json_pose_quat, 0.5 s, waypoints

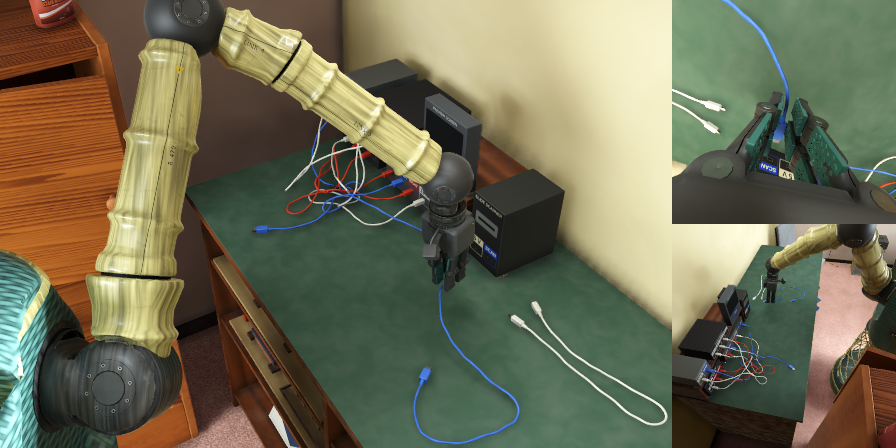R 471 -678 914, 10 -8 -99, 64 76 0, 14. Base. Camera -583 -614 1862, 78 11 -62, 11 -99 -3
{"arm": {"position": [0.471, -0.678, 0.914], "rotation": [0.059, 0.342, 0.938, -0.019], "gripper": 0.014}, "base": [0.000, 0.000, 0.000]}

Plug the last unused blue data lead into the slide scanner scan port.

{"arm": {"position": [0.552, -0.714, 0.869], "rotation": [0.060, 0.454, 0.888, -0.029], "gripper": 0.000}, "base": [0.000, 0.000, 0.001]}
